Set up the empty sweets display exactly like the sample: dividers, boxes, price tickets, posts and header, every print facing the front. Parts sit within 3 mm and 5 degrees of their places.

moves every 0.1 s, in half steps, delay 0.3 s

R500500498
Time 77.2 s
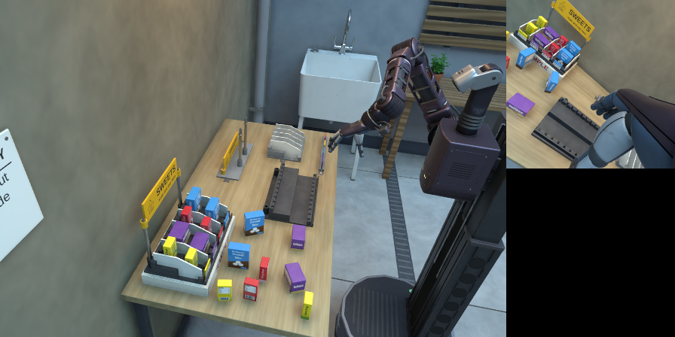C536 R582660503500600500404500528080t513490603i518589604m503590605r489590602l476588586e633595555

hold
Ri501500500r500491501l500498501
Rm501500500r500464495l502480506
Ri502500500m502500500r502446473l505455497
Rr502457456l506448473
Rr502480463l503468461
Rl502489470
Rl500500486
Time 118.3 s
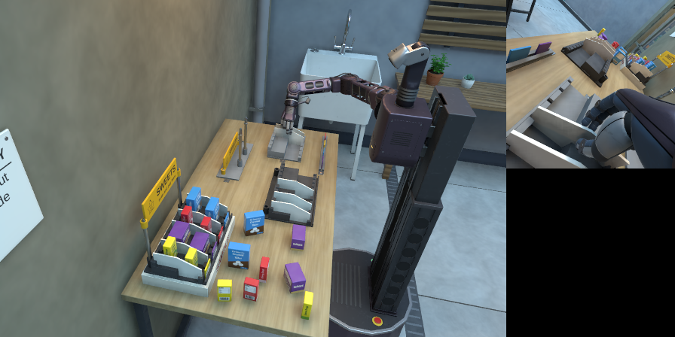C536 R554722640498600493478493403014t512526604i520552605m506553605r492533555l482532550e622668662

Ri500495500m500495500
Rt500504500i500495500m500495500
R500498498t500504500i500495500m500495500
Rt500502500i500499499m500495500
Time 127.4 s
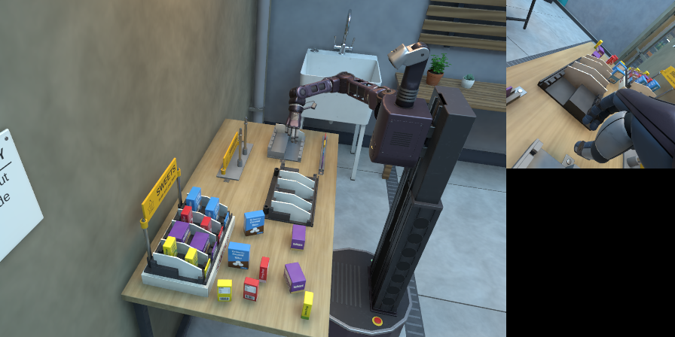C536 R556709610499600492480492402024t513521605i520558605m505557605r492533555l482533550e619665662

R501502625
R501506613502502500500e504488500
R501516579e494490499
R500524546
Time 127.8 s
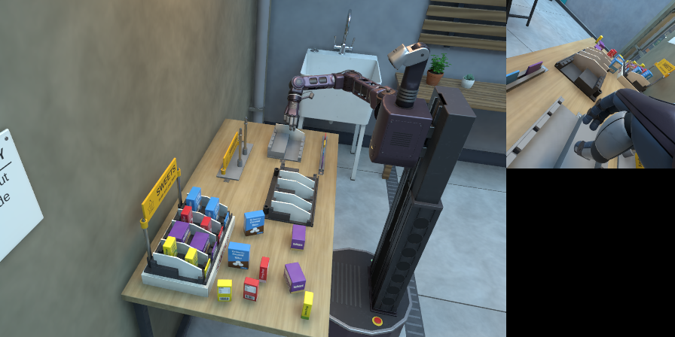C536 R557709637499600493479492403024t513521605i520558605m505557605r492533555l482533550e625664664

R500520516
hold
hold
R500498498502500500500
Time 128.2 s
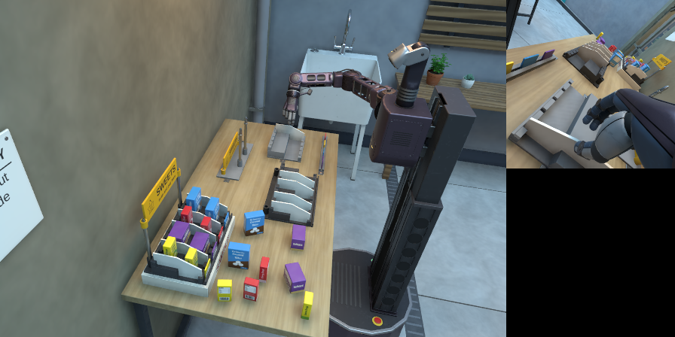C536 R557713649498600493478493403024t513521605i520558605m505557605r492533555l482533550e624664664

hold
R500510498t500506499i500496500m500496500
R500532498
R500546498i500496500m500496500
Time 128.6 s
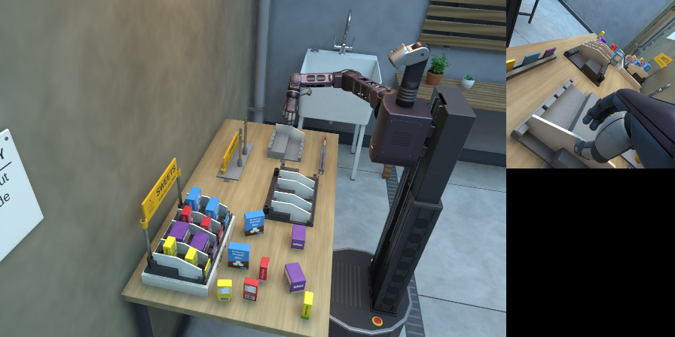C536 R557713649498600494478493403024t513521605i520558605m505557605r492533555l482533550e624664664

R500546498t500504500i500496500m500496500
R500534496i500496500m500496500
R500516498t500503500i500496500m500496500
Rt500503500i500495500m500496500
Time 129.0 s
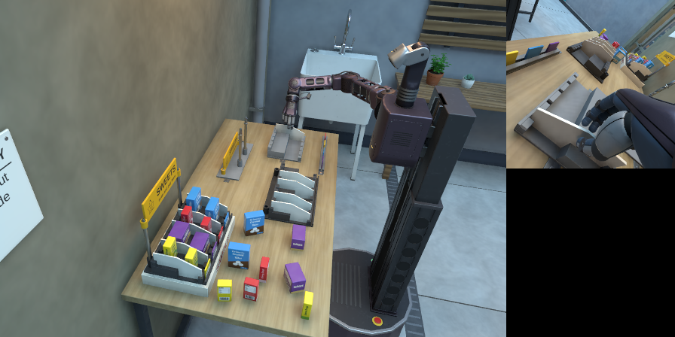C536 R557721649498600494478493403013t513527604i520553605m505553605r492533555l482533550e623667663

R502498498t500504500i500495500m500496500
Ri500495500m500496500
Rt500504500i500495500m500496500
Rt500499500i500498500m500498500
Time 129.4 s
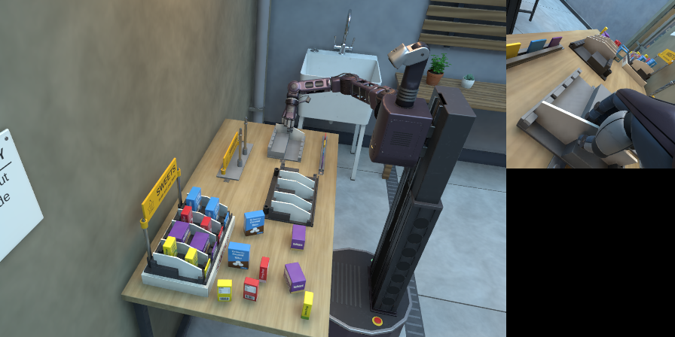C536 R557723649498600494478493403004t513531604i520547605m505548605r492533555l482533550e622667663

Rt500508497i499496498m500497498l500500499
Rt502517493i498492496m500494496r500500498l500500498
Rt503524489i498490495m499491495l501500498
Rm499491495r500500497l501500498
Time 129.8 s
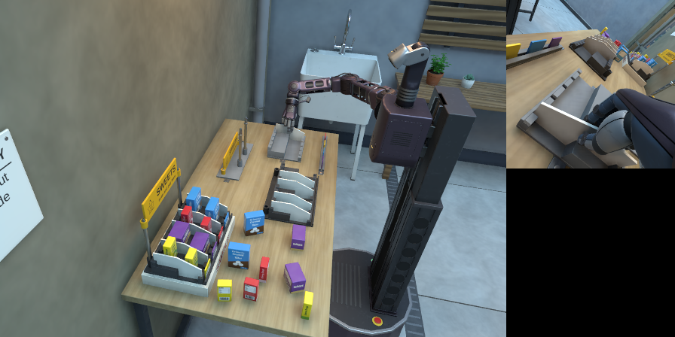C536 R557723649498600494478493403001t513531605i520545606m505545605r492533555l482533550e623667663

Ri497489495l502498500
hold
hold
Rt503521490m500490495l501499502
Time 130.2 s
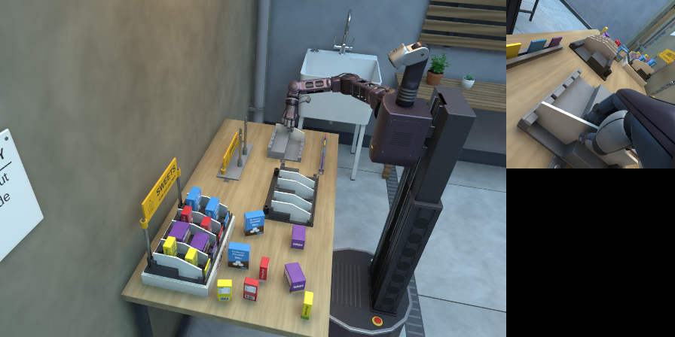C536 R557723649498600494478493403000t513534604i520545605m504545604r492533552l483532548e623667663

Rl501499502
Rl501499502
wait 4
R500480498
R500460498
R500442496
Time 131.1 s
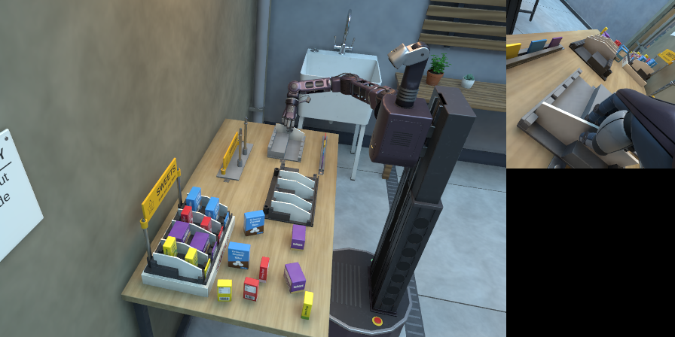C536 R557723649498600494478493403000t512534604i519545605m503545605r492533552l484530550e623667663

R501436490e509470505
R503438458e509462507
R505448422
R509470390
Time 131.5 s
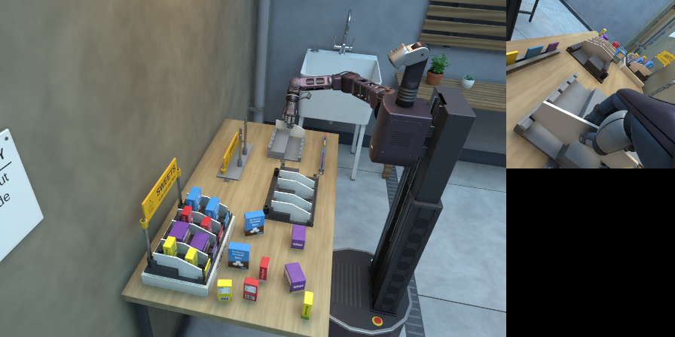C536 R557715649498600494478494403000t512534604i519545605m503545604r492533552l484530550e624664664

R509490374
R510502364
R510506364
R510506364
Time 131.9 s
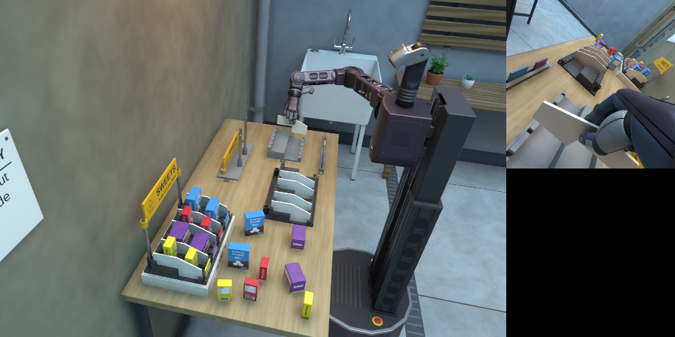C536 R558707633498600494478494403000t512534604i519545605m503545604r492533552l484530550e626660664

R510506364
R509504362
R508504364e429502469
R507506372e429500467
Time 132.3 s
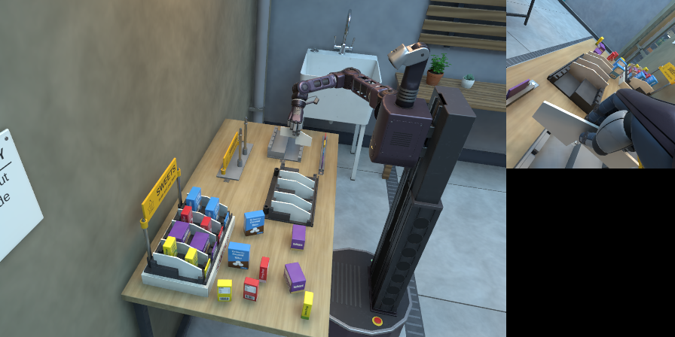C536 R559708606498600495478494403000t513534604i519545605m503545604r492533552l484530550e619661662

R508510386e430504461
R508518420e451510470
R504524452
R503518478
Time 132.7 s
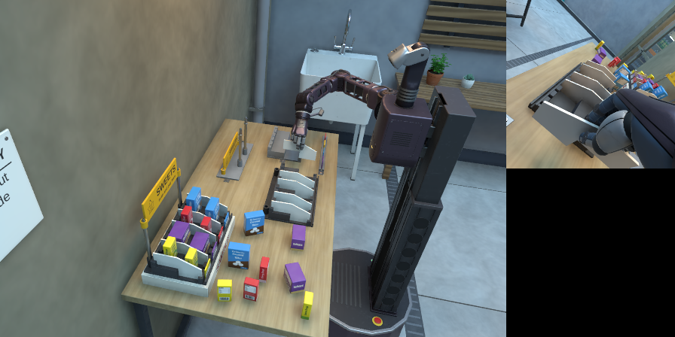C536 R561709580498600494478494403000t513534604i519545605m503545604r492533552l484530550e604662655

R501508492
hold
hold
hold
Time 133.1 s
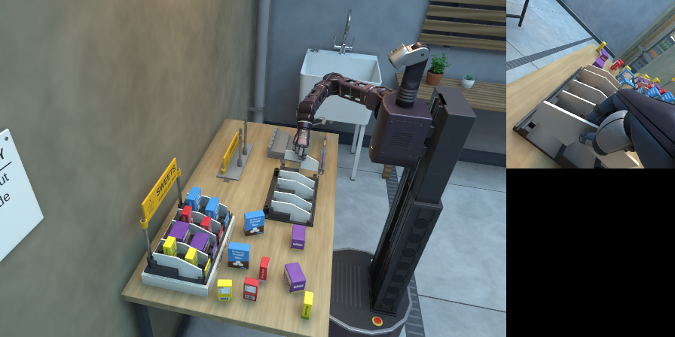C536 R561713571498600494478494403000t513534604i519545605m503545604r492533552l484530550e600664652

R498504500498494498500
R496510500499490494500
R496516500498492496500
R496518498500496498500
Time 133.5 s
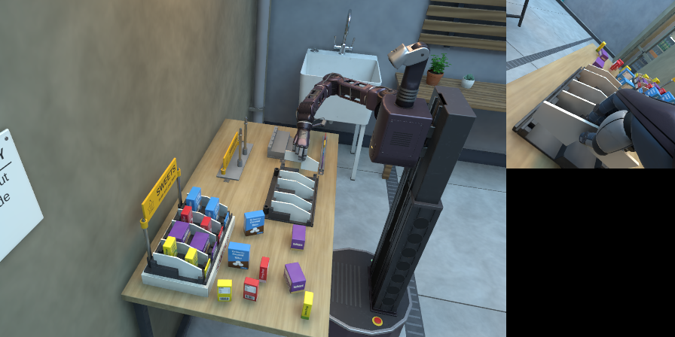C536 R561713572499600493479493402000t513534604i519545605m503545604r492533552l484530550e600664652

R494516499
R494512499
R496514500
R500518498
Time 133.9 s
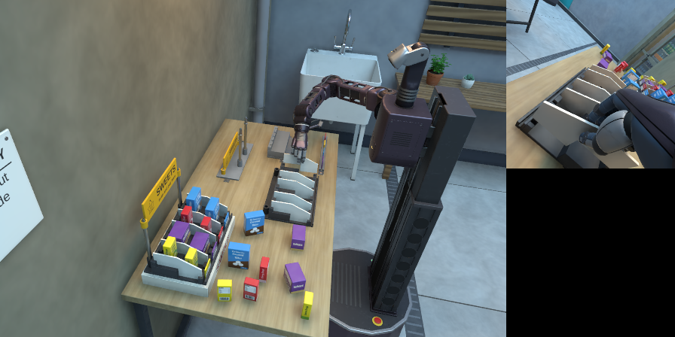C536 R560716572502600493483493402000t513534604i519545605m503545604r492533552l484530550e599666651

R502522496
R502522498
R502520498
R502516498
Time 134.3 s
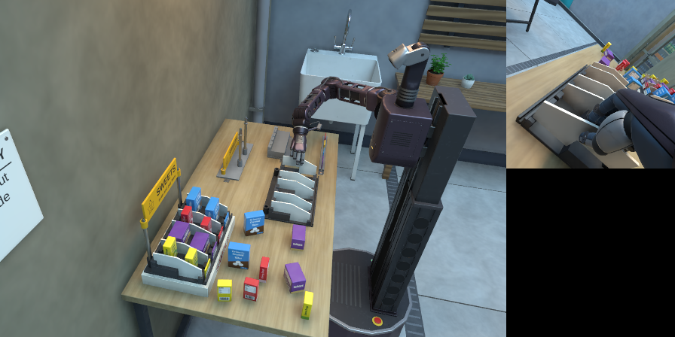C536 R559720572501600493483493402000t513534604i519545605m503545604r492533552l484530550e599668651

hold
R500502498
hold
hold
